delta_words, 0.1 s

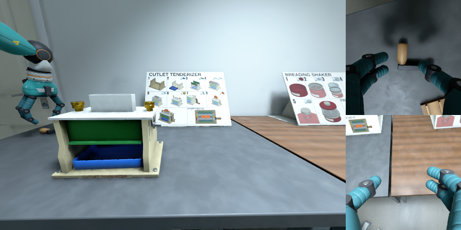R 424 -42 120, -2 65 76, 100 1 1, 71, tips 0 -44 146, 12 44 147, -12 44 146. L -508 118 441, -25 96 8, 31 0 95, 47, tips 0 33 146, 12 -31 147, -12 -31 147. Base. Head 29 14. Camera 189, 0 24 97, 100 0 0

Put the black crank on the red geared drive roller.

R right 0 open 1t500500500i500500500m500500500 L left 4 down 14 near 1 ccw 1 close 1t500500500i500500500m500500500 B500500500
